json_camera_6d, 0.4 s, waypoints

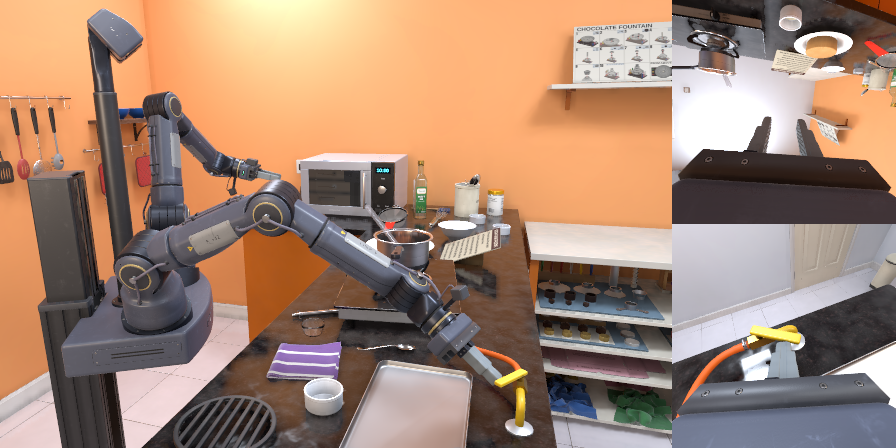R 291 282 914, 66 66 -34, -60 21 -77, 0. L -211 -165 1749, 97 23 -2, 7 -24 97, 36. Base. Camera 1430, -1 -97 -24
{"right": {"position": [0.291, 0.282, 0.914], "rotation": [0.441, -0.718, -0.538, -0.604, 0.206, -0.770], "gripper": 0.000}, "left": {"position": [-0.211, -0.165, 1.749], "rotation": [-0.215, 0.945, 0.247, 0.072, -0.237, 0.969], "gripper": 0.036}, "base": [0.000, 0.000, 0.000]}

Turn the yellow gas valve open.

{"right": {"position": [0.316, 0.286, 0.881], "rotation": [0.430, -0.730, -0.531, -0.614, 0.195, -0.765], "gripper": 0.000}, "left": {"position": [-0.209, -0.165, 1.749], "rotation": [-0.217, 0.944, 0.247, 0.072, -0.237, 0.969], "gripper": 0.036}, "base": [0.000, -0.001, 0.000]}
